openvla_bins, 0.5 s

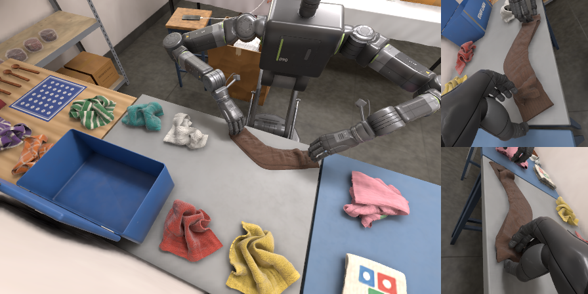R 68 -87 908, 9 63 77, 61 58 -54, 22, tips 15 28 124, 21 66 125, 4 66 125, -13 66 121, -27 68 110. L 380 20 775, 0 55 84, 100 -1 0, 55, tips 14 -12 125, 21 -82 125, 4 -82 126, -13 -82 122, -28 -85 109. Base. Camera 1514, 0 -54 -84

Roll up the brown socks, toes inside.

129 126 121 133 124 130 160 128 113 128 128 143 128 128 142 128 128 143 128 128 143 127 128 128 128 128 128 128 147 128 128 128 128 128 128 128 128 128 128 128 128 128 128 128 128 128 128
